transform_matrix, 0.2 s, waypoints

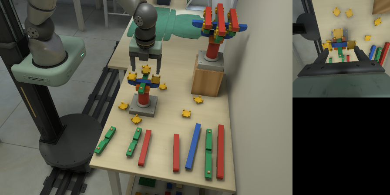R 520 -102 966, 0 8 -100, 100 2 0, 84. Base. Camera 663 -810 1524, -14 70 -70, 98 20 1
matrix: -0.020 1.000 0.000 0.520 0.997 0.020 0.080 -0.102 0.080 0.002 -0.997 0.966; gripper: 0.084
base: 0.000 0.000 0.000

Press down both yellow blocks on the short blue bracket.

matrix: -0.019 1.000 0.001 0.514 1.000 0.019 0.010 -0.101 0.010 0.001 -1.000 0.954
